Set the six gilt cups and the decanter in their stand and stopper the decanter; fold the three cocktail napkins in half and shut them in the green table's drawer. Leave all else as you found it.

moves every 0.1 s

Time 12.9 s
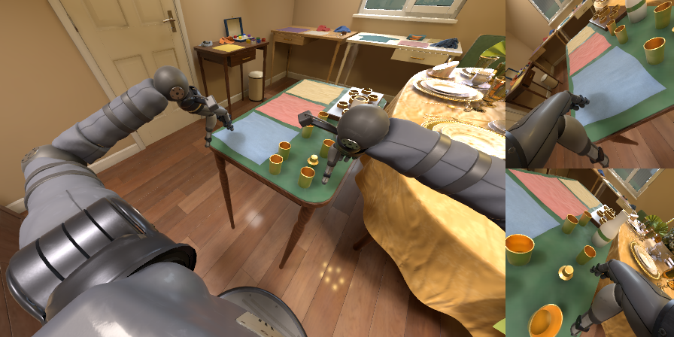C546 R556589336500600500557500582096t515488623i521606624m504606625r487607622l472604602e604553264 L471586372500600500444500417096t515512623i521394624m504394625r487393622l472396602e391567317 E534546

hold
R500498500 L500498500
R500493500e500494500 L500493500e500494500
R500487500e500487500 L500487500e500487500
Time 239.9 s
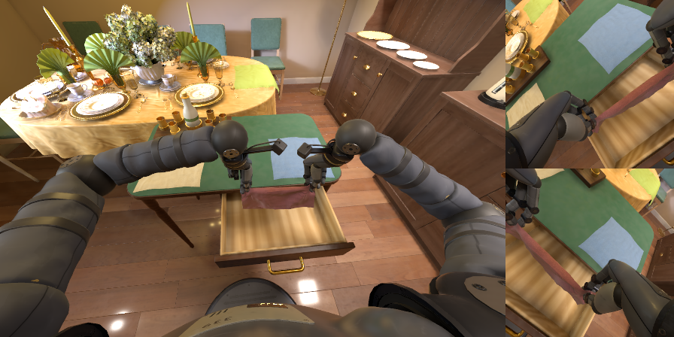C550 R545613325503593463479537590000t514541623i524549625m505550627r487547622l472549609e616587286 L494611322504592462497462408000t518451621i524440625m505465619r490457556l478458551e413573305 E494550

R502516485492500499500 L503516485492500499500
R503515486493500500500 L502514486493500500500
R503512487496500500500 L502512487496500500500
R502510488 L502511487
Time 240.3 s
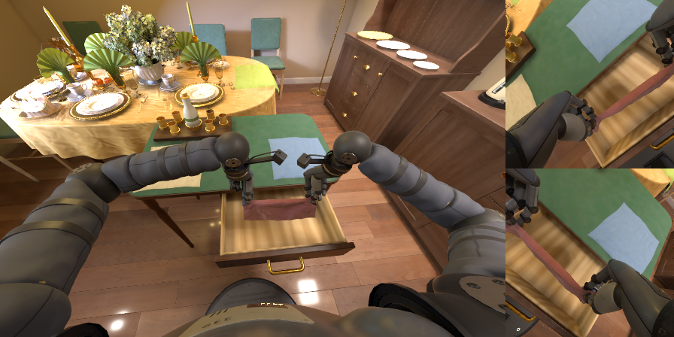C550 R546620318504589454479546586000t514541623i524549625m505550627r487547622l472549609e618589282 L495617315504588453497453412000t518451621i524440625m505465619r490457556l478458551e413578304 E494550

R501510488 L501510487
R501510488 L501509488
R501509488 L501509488
R501509488 L501509488
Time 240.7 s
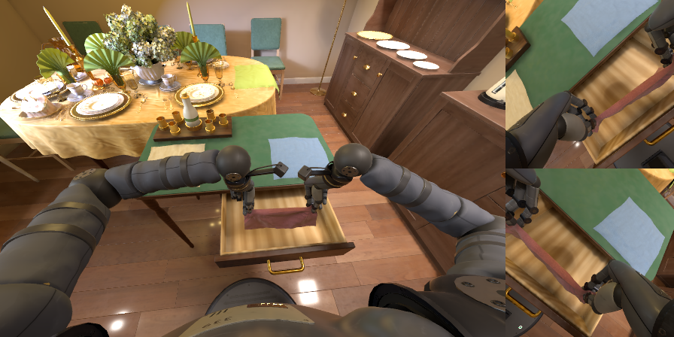C550 R547624313504589454479546586000t514541623i524549625m505550627r487547622l472549609e620589278 L496622309504588453497453412000t518451621i524440625m505465619r490457556l478458551e413581303 E494550

R501509488 L501509488
R501509487 L501508488
R501509487 L501509488
R501509488 L501509488
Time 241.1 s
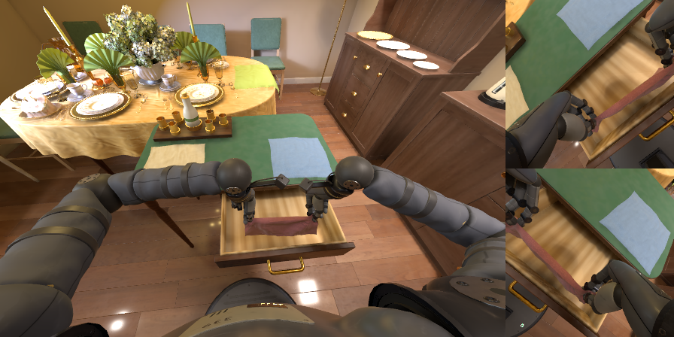C550 R547628307504589454479546586000t514541623i524549625m505550627r487547622l472549609e622588274 L497626304504588453497453412000t518451621i524440625m505465619r490457556l478458551e413584301 E494550

R501508490 L501508489
R501506492 L501506491
R501503495 L500503494
R500501498 L500501498
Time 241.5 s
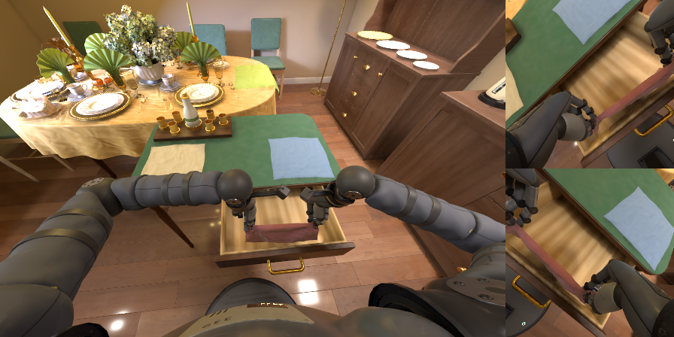C550 R548631304504589454479546586000t514541623i524549625m505550627r487547622l472549609e624588271 L497628300504588453497453412000t518451621i524440625m505465619r490457556l478458551e414586301 E494550

hold
hold
hold
hold
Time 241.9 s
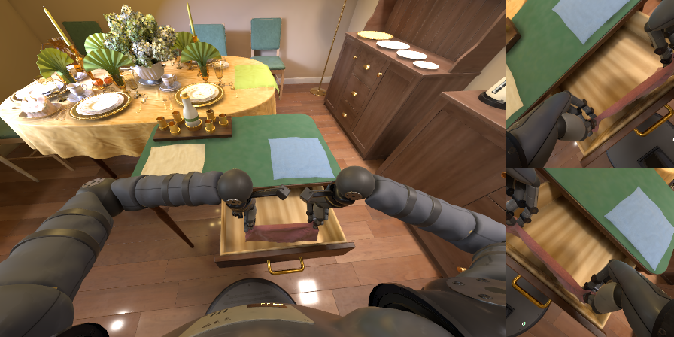C550 R547631303504589454479546586000t514541623i524549625m505550627r487547622l472549609e624588271 L497629300504588453497453412000t518451621i524440625m505465619r490457556l478458551e414586301 E494550

hold
hold
hold
R500503502 L499504502
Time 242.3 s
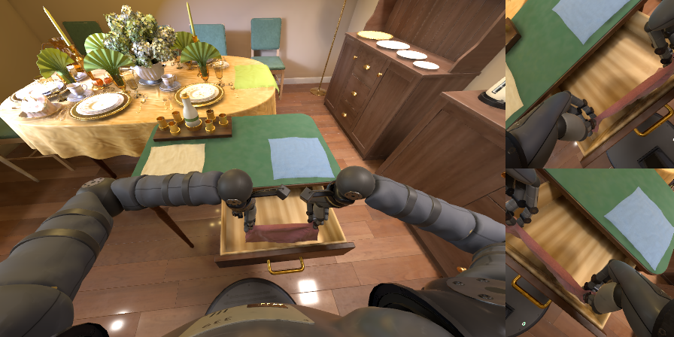C550 R547631303504589454479546586000t514541623i524549625m505550627r487547622l472549609e624588271 L497628300504588453497453412000t518451621i524440625m505465619r490457556l478458551e414586301 E494550

R500507504501500500500 L499508503501500500500
R499510505502500500500 L499511504502500500500
R499511506502500500500 L499511505502500500500e499501499
R500510506503500500500 L499511506502500500500e499499500
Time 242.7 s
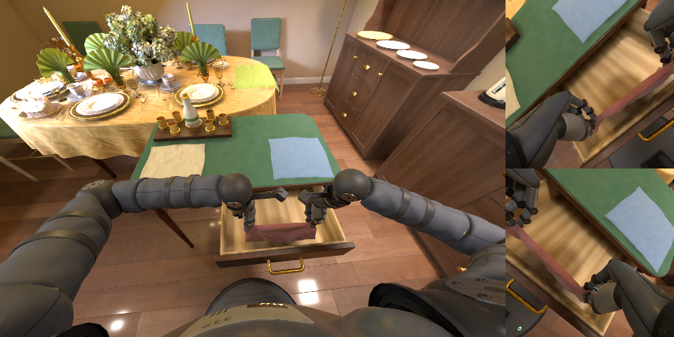C550 R547635306504590456479544587000t514541623i524549625m505550627r487547622l472549609e623589271 L497633302504589455497455411000t518451621i524440625m505465619r490457556l478458551e413587300 E494550

R500508506503500500500 L499510506503500500500e499501499
R499508507503500500500 L499509506504500500500
R499508507504500501500 L499508506504500501500
R499509507505500501500 L500508507504500501500
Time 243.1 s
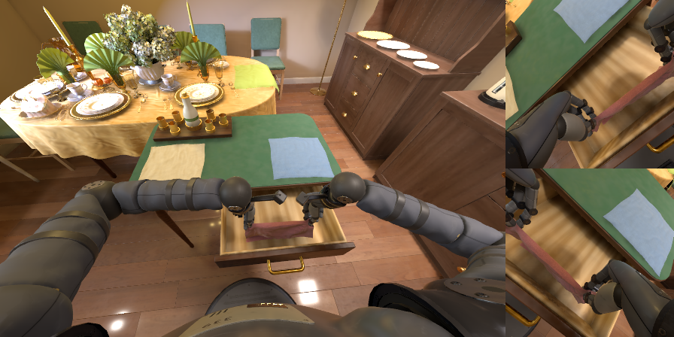C550 R547638309504592460479539589000t514541623i524549625m505550627r487547622l472549609e623590270 L496637305503591459497460409000t518451621i524440625m505465619r490457556l478458551e413588299 E494550

R499509507505500500500 L500509507504500500500
R499509507504500500500 L499509507504500500500
R499509508504500501500 L498509508505500500500
R499509508504500501500 L499509508505500500500
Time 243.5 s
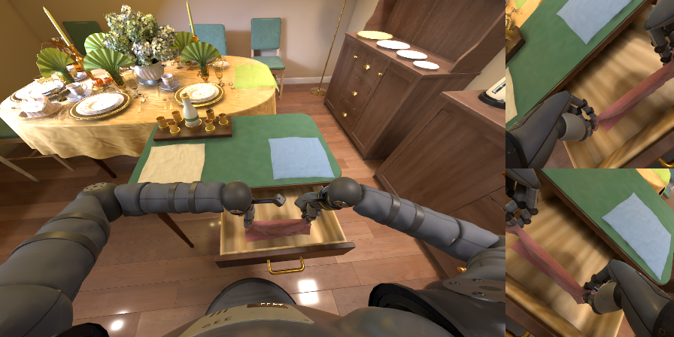C550 R546643313503594467479533592000t514541623i524549625m505550627r487547622l472549609e623592269 L496641309503594466497466406000t518451621i524440625m505465619r490457556l478458551e412589299 E494550

R499509508504500500500 L499509508504500501500
R499509508504500500500 L499509508504500501500
R500509508504500500500 L500509508504500500500
R500508507505500501500 L499510508504500500500
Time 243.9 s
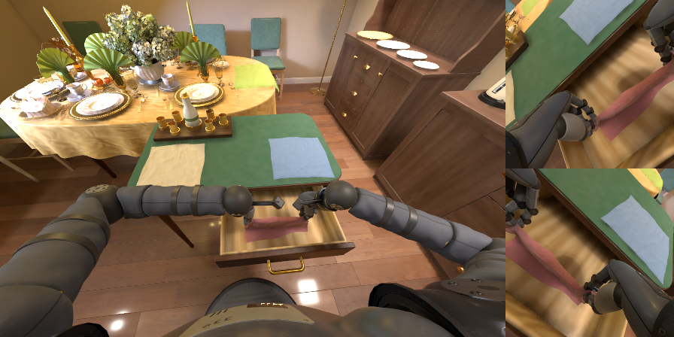C550 R546647317503596472478528594000t514541623i524549625m505550627r487547622l472549609e622594268 L496645313502596471497471404000t518451621i524440625m505465619r490457556l478458551e412590298 E494550

R499508507505500501500 L499509508505500501500
R499508508504501500500 L499508507505500500500
R499508508504501500500 L499508507504500500500
R499507506504500501500 L499508507503500501500
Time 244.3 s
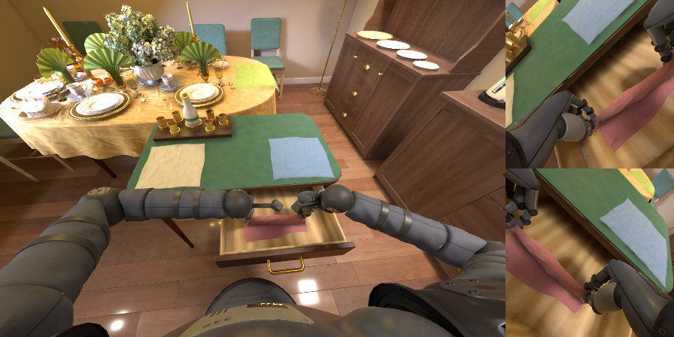C550 R546650320502598479479521595000t514541623i524549625m505550627r487547622l472549609e621596267 L495649316502597478497478403000t518451621i524440625m505465619r490457556l478458551e412592297 E494550

R500506505504500501500 L500506506504500500500
R500506506504500500500 L500506505504500500500
R499506506503500500500 L499506506504500500500
R499506506503500500500 L499506506504500500500
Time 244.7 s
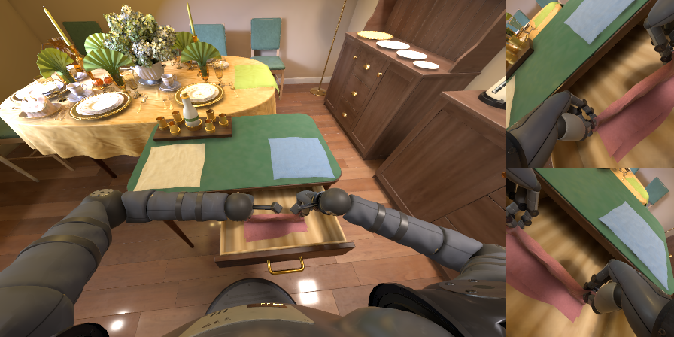C550 R545653323501599484479516596000t514540623i524549625m505550627r487547622l472549609e620597266 L495652319501599483497483401000t518451621i524440625m505465619r490457556l478458551e413593297 E494550

R499506506504500500500 L499506506503499501500
R499506505504500501500 L499506506503500501500
R500505505504500501500 L499506505504500500500e500498501
R500505506504500500500 L499506506504500500500e500499500
